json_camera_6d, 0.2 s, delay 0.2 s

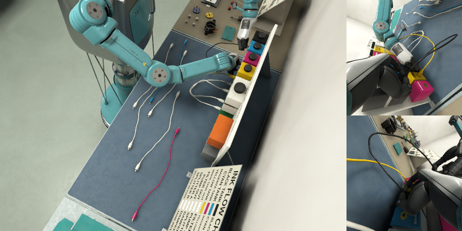R 300 -220 1275, 37 46 80, 43 -85 30, 0, tips 19 35 106, 19 57 108, 7 45 62. L 335 -317 1222, 30 56 77, 44 -80 41, 0, tips 19 -36 106, 18 -57 108, 7 -45 62. Base. Camera 1088, 6 -43 -90
{"right": {"position": [0.300, -0.220, 1.275], "rotation": [-0.824, -0.231, 0.517, 0.426, -0.855, 0.297], "gripper": 0.000, "thumb": [0.019, 0.035, 0.106], "index": [0.019, 0.057, 0.108], "middle": [0.007, 0.045, 0.062]}, "left": {"position": [0.335, -0.317, 1.222], "rotation": [-0.848, -0.212, 0.486, 0.436, -0.800, 0.412], "gripper": 0.000, "thumb": [0.019, -0.036, 0.106], "index": [0.018, -0.057, 0.108], "middle": [0.007, -0.045, 0.062]}, "base": [0.000, 0.000, 0.000]}

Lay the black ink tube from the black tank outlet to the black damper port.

{"right": {"position": [0.302, -0.220, 1.271], "rotation": [-0.818, -0.232, 0.526, 0.432, -0.852, 0.295], "gripper": 0.000, "thumb": [0.020, 0.053, 0.095], "index": [0.023, 0.038, 0.095], "middle": [0.007, 0.045, 0.062]}, "left": {"position": [0.338, -0.321, 1.218], "rotation": [-0.848, -0.199, 0.491, 0.428, -0.803, 0.415], "gripper": 0.000, "thumb": [0.020, -0.054, 0.095], "index": [0.022, -0.039, 0.096], "middle": [0.007, -0.045, 0.063]}, "base": [0.000, 0.000, -0.001]}
